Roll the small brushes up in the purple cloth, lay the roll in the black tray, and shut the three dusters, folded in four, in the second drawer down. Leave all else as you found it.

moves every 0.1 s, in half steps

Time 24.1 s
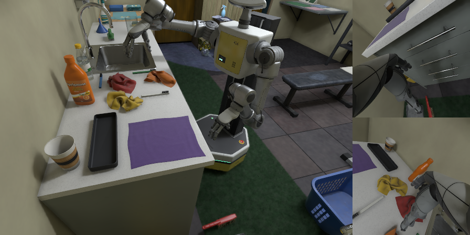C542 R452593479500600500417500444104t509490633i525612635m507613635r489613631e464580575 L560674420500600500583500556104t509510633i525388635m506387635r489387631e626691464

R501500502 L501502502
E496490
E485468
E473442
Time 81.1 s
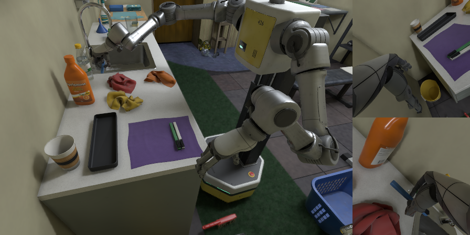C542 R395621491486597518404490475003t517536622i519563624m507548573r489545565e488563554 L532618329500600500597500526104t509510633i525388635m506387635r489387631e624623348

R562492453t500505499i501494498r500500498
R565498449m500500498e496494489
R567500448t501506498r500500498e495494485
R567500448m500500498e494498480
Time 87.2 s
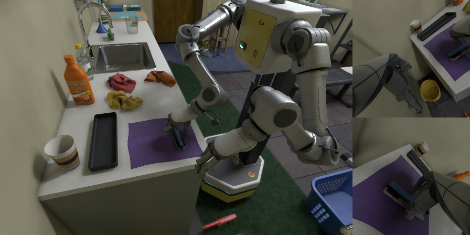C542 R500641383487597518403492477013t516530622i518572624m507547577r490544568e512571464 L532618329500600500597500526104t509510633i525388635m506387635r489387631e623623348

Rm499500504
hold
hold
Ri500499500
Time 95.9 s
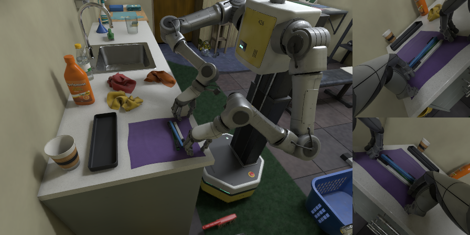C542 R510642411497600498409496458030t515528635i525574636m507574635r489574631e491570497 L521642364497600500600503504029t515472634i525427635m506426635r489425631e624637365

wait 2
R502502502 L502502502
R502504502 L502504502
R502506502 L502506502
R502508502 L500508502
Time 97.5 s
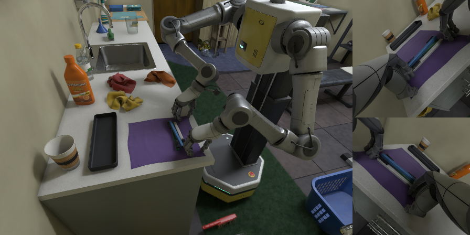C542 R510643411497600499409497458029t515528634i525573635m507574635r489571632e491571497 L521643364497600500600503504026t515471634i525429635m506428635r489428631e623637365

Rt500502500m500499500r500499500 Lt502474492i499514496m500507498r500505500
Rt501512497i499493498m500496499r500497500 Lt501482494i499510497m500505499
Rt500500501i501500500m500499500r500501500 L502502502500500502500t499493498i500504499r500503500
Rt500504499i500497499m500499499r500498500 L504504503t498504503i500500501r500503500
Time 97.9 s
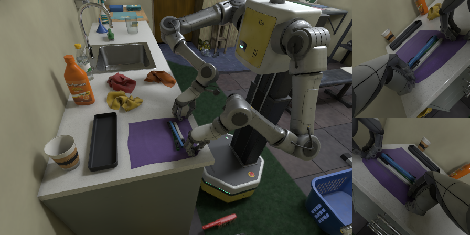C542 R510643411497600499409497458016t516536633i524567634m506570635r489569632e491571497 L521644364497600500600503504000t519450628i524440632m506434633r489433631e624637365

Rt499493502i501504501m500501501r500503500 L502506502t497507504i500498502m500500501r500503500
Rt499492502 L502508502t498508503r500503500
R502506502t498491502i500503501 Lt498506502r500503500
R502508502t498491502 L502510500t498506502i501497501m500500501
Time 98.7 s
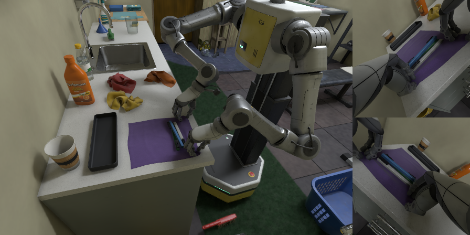C542 R510643412497600498409497458020t516534634i525569635m507570635r489568632e491571497 L521644364496600500600504504007t517458632i525436634m506434634r489437631e624637366

Rt500503499i500498499r500498500 Li500494502r500493500
Rt501511497i499494498m500496499r500497500 Lt498510503m500497501
Rt500501500i500499500m500499500r500499500 Lt498511502i501495501
R500506502t500510497i499494499m500497499r500497500 Lt499506502i501498501r500502500
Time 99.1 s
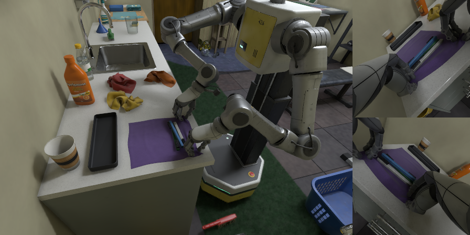C542 R510643412497600498409497458011t517540632i524566634m507567635r489566632e492571497 L521643364496600500600504504012t517461633i525434635m506432635r489431631e624637366

Rt501519493i499489497m500494498 L502508502t500498500i500502500m500501500r500506500
R500506502t502525489i498485494m500492497r500497500 Lt500490497i499506498m500504499
Rt501518492i499489496m500493498r500498500 Lt501482494i499510496m500506498
R502506502t500512495i499491497m500497499r500497500 Lt501487495i499508497r500502500
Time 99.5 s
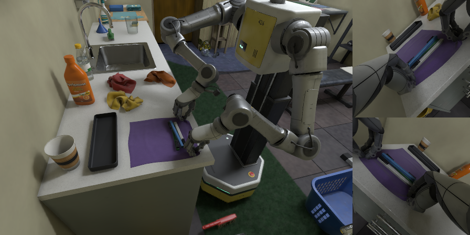C542 R510644411497600498409496458000t519548630i524562633m507562633r489563632e492572497 L521644364496600500600504504000t519451630i524440633m506436633r489437631e624637366

Rt500508497i499493498m500498500 L502506502t499495499i500503500m500502500
Rt499504499i499495499m500499500r500497500 L502506502t499500500i500501500
Rt499500501i500497500m500500501 L502508500t498503501i500500501m500499501r500501500
Rt499497502i500498500 Lt498504502i500499501r500502500
Rt498496502i500499500m500501501 Lt498505502i500498501
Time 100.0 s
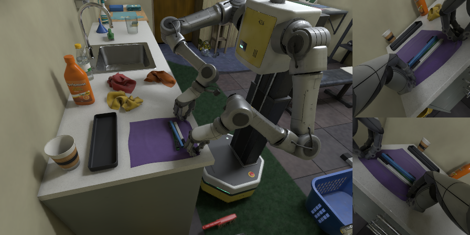C542 R510644412496600498409496459000t518546632i524561634m507562634r489560632e492572497 L521644364496600500600504504000t518454632i524440634m506437634r489439631e624637366

Rt499498501i500499500m500500501r500499500 Lt499500500i500500501
Rt499497501 Lt499498499i500501500m500501500r500501500
Rt500504499i500496499m500498500 L502508502t500490496i499506498m500503499
Rt501514494i499491497m500495498r500499500 Lt502480491i498511495m500506498
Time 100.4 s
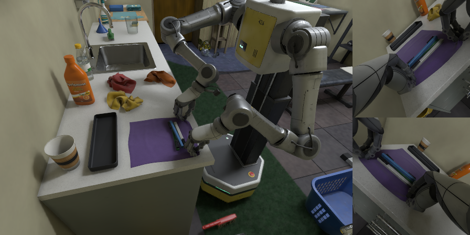C542 R510643411496600498409496459000t518546632i524560634m507561634r489559632e492571497 L521644364496600500600504504000t518452631i524442633m506438633r489440631e624637366

Rt501518492i498489496m499494498 Lt502479490i498512495m500506498
Rt501517493 Lt501480490r500501500
Rt502522489i498486494m499494497r500499500 Lt502480490i499514494m500503499
Rt502524488i498484493m500494497 Lt502480490m500503499r500502500
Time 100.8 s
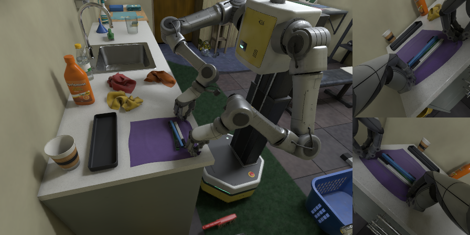C542 R510643411496600498409496459000t518547632i525560634m506559633r489558632e492572497 L521644364496600500600504504000t519449630i525441634m506443632r489441631e624637366

Rt502524487 Lt502479490i498515494
Rt502524488 L502506502t502479489m500503499
Rt502524488r500499500 Lt502480490i496515494r500501500
Rt502524488m500494497 Lt502480489i496516493m500503499r500501500
Rt502524488 Lt502480489i497517493
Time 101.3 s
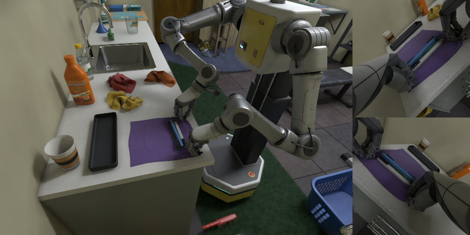C542 R510644412496600498409496459000t518548631i525560634m506559633r489557632e492572497 L521643364496600500600504504000t519448630i524440634m507445632r489443631e625637366

Rt502524488m500493497 Lt502479489r500501500
Rt502524488 Lt502479489
Rt502524488 Lt498510504i498499501m500496503r500502500
Rt502524488i496484493 Lt499507504i497502501m500499503r500505500
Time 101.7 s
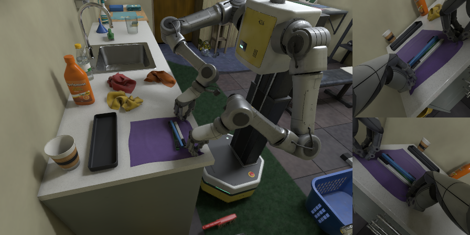C542 R510643412496600498409496459000t518548631i525560634m507559634r489557632e492572497 L521643364496600500600504504000t518451632i526441635m507444633r489445632e624637366

R500504502t502524488 L500504502t499504504i498503501m500500503
R498498502t502524488i497483493 L498498500i499504500m500503501
R498492502t502524488 L498494500t500498501i500506500m500504501
R498486502t502524488 L498490502t501497500i500507499m500505500
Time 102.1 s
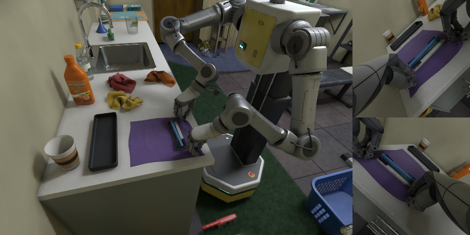C542 R509642411497600498409496458000t518548632i525560635m507559634r489557632e491571498 L520642363497600500600503504000t518454635i526443636m507445636r489449631e624637365

R500484502502498500500t502525488r500499500 L500486502t501486495i498509497m500504498
R500484502t502525488 L499484504500502500500t503472488i495515493m499508495
R500486502t502525488m499492497 L498484502t505463481i494521490m499511493
Rt502525487i496482492 Lt504465482
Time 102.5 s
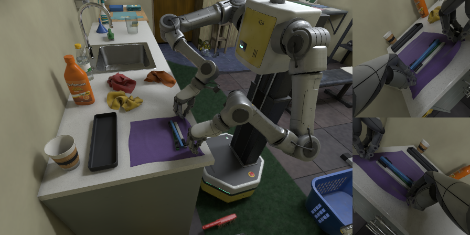C542 R509639411497600499409497458000t518549632i525561635m506559634r489556632e491569498 L520639363497600500600503503000t518450634i524442637m508447635r489449631e622636363

R500500502t502525487r500499500 Lt500503500i501503499m499498500r500496500
Rt503525487 Lm498498500
R504500503t503525487i497481492m500492496 L502500502
Rt502525487 Lt500495498i499506498m500501500
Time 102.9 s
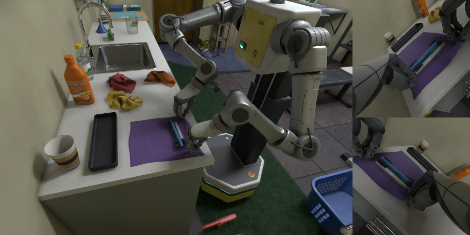C542 R509639411497600499409497458000t519549632i525561635m506558634r489555632e491568498 L520639363497600500600503503000t518454635i525443636m506446635r489445631e621635363

Rt502524487 Lt501493498
Rt502525487m500491496 Lt500498499i499503499m500499500
Rt502525487 Lt500500499i499502499
Rt502525487r500499500
Rt502525487i497480492 Lt501497499i499503499
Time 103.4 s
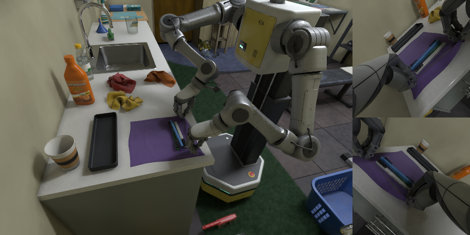C542 R509639411497600499409497458000t519549632i525561635m506558635r489555632e491568498 L520639363497600500600503503000t518454634i525443636m506446634r489445631e621635363

Rt502525487 Lt501496499m500500501
Rt502524487
Rt502524487r500499500 Lm500501500
Rt502524487i493485493m500490496 Lt501497499
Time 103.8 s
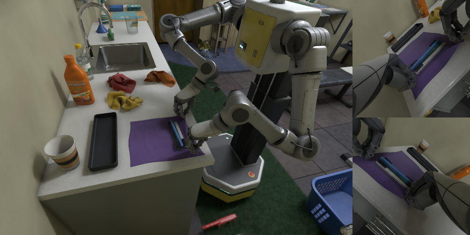C542 R509639411497600499409497458000t519550631i529556635m506558635r489554632e491568498 L520639363497600500600503503000t518454634i525443636m506446635r489445631e621635363

Rt502524487
Rt502520489 Lt500498499i500502499m500499500r500499500
Rt502520489i494483492 L502500502500496500500t499507501i501494501m500491501r500491501
Rt502520489 L500502500500494500500t497520500i501481501m500483501r500485501
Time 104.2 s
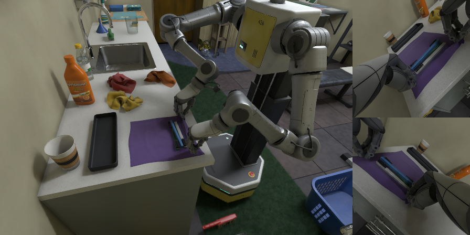C542 R509639411497600499409497458000t519554630i526559635m507557635r489553632e491568498 L520639363497600500600503504000t518455634i526442636m506444635r489442632e621636363

Rt502521489 L498502500500490500500t497520500i501480501m500475501r500482500
Rt502521489 L498502500500488498500t497520499i499482499m500481500r500482499
Rt502521489i498479491 L498500500498488498500
Rt502521488 L498502498498488498500t499505500
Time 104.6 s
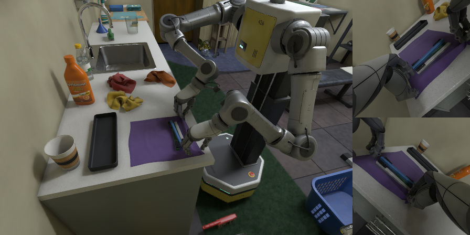C542 R509639411497600499409497458000t519554630i523561636m507557635r489553632e491568498 L519639362498600500599502512042t514478634i525420636m506420636r489420631e620636364

Rt502521488r500499500 L498502500500490500500
Rt502521488i498478490m499491495 L500500500500494500500
Rt502521488
Rt502521488
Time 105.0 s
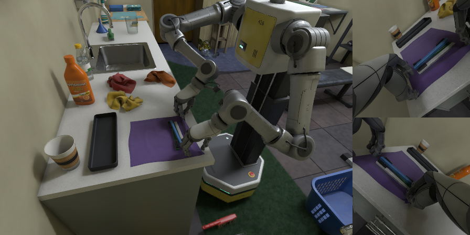C542 R509639411497600499409497458000t520555630i530556635m506556635r489552632e491568498 L519639362498600500599502517044t514479634i525419636m506419636r489419631e619637365

Rt502520490i492485493
Rt501518490
Rt501518490m500496498 L502502502500498500500
Rt501518490i492483492r500499500
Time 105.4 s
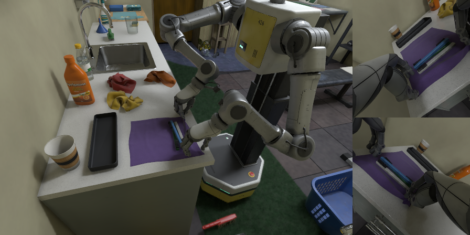C542 R509639411497600499409497458000t520558629i529557635m506549631r489552632e491568498 L519639362498600500599502517044t514479634i525419636m506419636r489419631e619637365

Rt501518490
Rt501518490
Rt501518490
Rt501517490r500504500
Rt501517490
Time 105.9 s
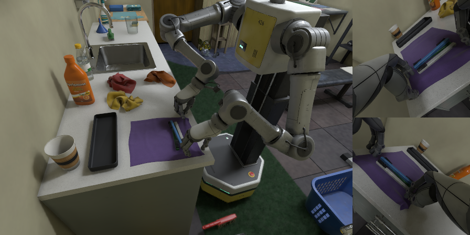C542 R509639411497600499409497458000t520559629i530557635m506549631r489553632e491568498 L519639362498600500598502517044t514479634i525419636m506419636r489419631e619637365

Rt501517490 L502506502
Rt502508495i493488496m500500501 L500512502
Rt500500499i494492498m500503502 L499516504
Rt499492502i496496500m500505503 L501514504
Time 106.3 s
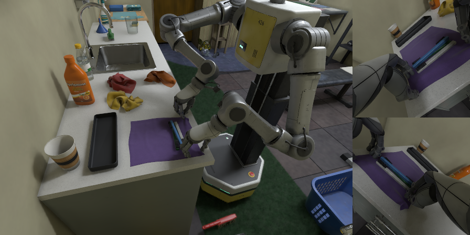C542 R509639411497600499409497458000t520556630i529558636m506549632r489555632e491568498 L519642362498600500598502517044t514479634i525419636m506419636r489419631e619638366

Rt498491502i497497500 L502508502
Rt499492502 L502504502498502500500
Rt499494501i499498499
Rm500504502 L502500502
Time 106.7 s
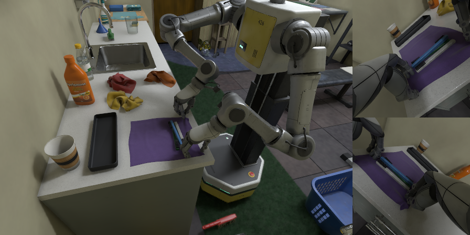C542 R509639411497600499409497458000t519550631i527557636m506551633r489555632e491568498 L519642362499600499599502516044t514479634i525419636m506419636r489419631e620638366

L502500502
Rt499496500i500501500 L502502502
L502504502
L502506502
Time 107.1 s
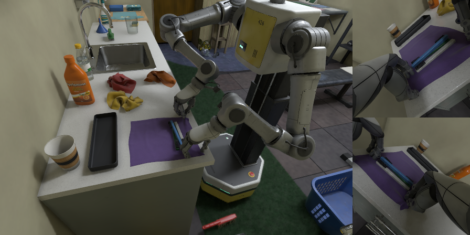C542 R509639411497600499409497458000t518545631i527554636m506554635r489555632e491568498 L519643362499600499599502516044t514479634i525419636m506419636r489419631e620638366

hold
Ri501503501
hold
Li500500499
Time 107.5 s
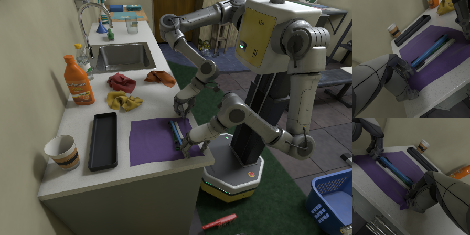C542 R509639411497600499409497458000t518545631i527557637m506555635r489555632e491568498 L519643362498600499599502516044t514479634i525419636m506419636r489419631e620638367

Rt502508498i499496498m500498499
Rt504520492i497488494m500494497
Rt506527487i496485492m500492495 L502502502
Rt504518492i496491495m500495497 Lt500498500i500501500m500503499r500502500
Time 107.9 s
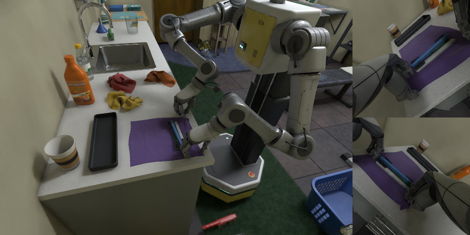C542 R509639411497600499409497458000t520554629i530554635m506551632r489555632e491568498 L519643362499600499599502516044t514479634i525419635m506419636r489419631e620638366

Rt501505498i495497499m500499500 L502504502t500497500i500500501m500501500r500504500
Rt499494502i496501501m500503502 Lt501484497i499507499m500505499r500505500
Rt498491503i498501501m500504502 L500506502t503472493i499515497m500508498r500504500
R500502502t499493502 Lt503467489i498519495m500511497r500504500
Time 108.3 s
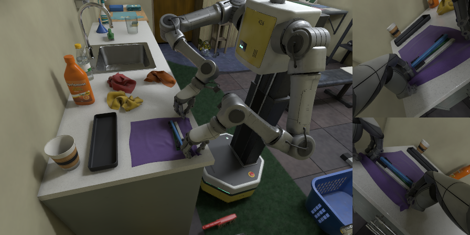C542 R509639411497600499409497458000t519550630i528558637m506552634r489555632e491568498 L519644362499600499599501516015t517459630i524429633m506427634r489424631e620638367

Lt501478492i499514497m500509498r500505500
Lt499492498m500506499r500506500
L504502503t497503503i500502501m500502501r500506500
L502504502t497507504i500500501r500505500
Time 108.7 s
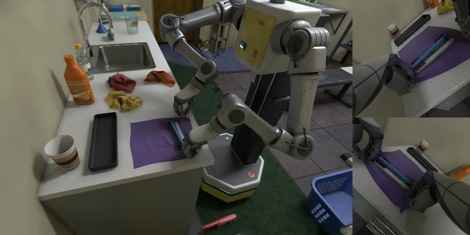C542 R509639411497600499409497458000t518547631i527558637m506555635r489555632e491568498 L519644362498600499599502516000t519451628i524435633m506434633r489431631e620638367

Rt501506498i498494498m500498499 L502506502t497509504i500499501m500500502r500505500
Rt504518492i496487494m500494497 Lt498508503i501498501r500504500
Rt505526487i495483492m500492496 Lt498507503i501497502
Rt503516492i497489495m500495498 L502506502m500499501
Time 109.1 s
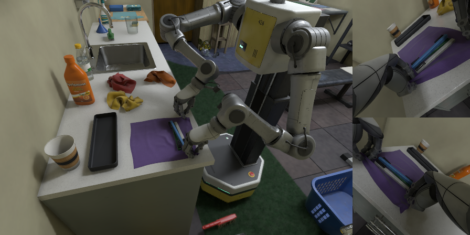C542 R509639411497600499409497458000t519553629i530554635m507552633r489555632e491568498 L519644362498600499599502516008t517459632i524435634m506434634r489436631e620638367

Rt501505497i496495498m499499499 Lt498506501i500496501m500497501r500498500
Rt499495501i496501501m499502501 Lt498509502i500494501m500495501r500494500
Rt499492502i498502501m500503501 L502506502t498511502i501493501m500495501r500493500
Lt498511502m500495501
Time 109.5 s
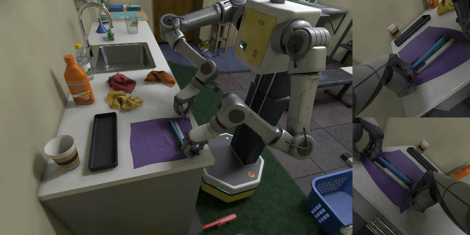C542 R509639411497600499409497458000t518548630i527557636m506553634r489555632e491569498 L519643362498600499599502516017t516463633i525431634m506430635r489430631e620638367

Lt498511502i501495501m500496501r500497500
Lt499504502i500499501m500501501r500502500
Lt499502501i500498501m500499501r500504500
Lt501490497i499506499m500503499r500505500
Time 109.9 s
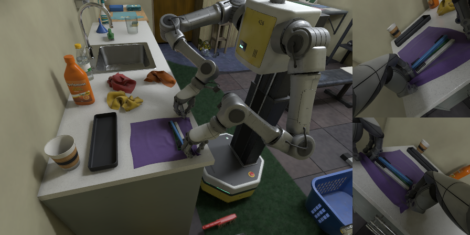C542 R509639411497600499409497458000t518545631i526555636m506555634r489555632e491569498 L519643362498600499599502516020t516465634i525429635m507429635r489431631e620638367

L504506503t502478492i499513496m500507497r500504500
Lt503470487i498517494m500510496
L502504502t502479491
L502504502t501483492i499511496r500501500
